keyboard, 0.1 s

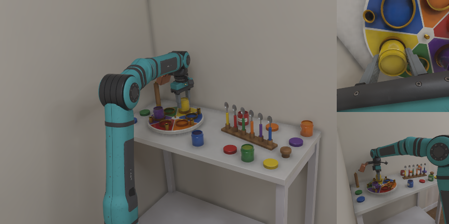R -6 766 1730, 0 100 0, -73 0 -68, 51. Base. Camera 1690, -5 42 91, 99 11 0

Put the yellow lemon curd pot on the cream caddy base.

> d1 f4 s1 x11
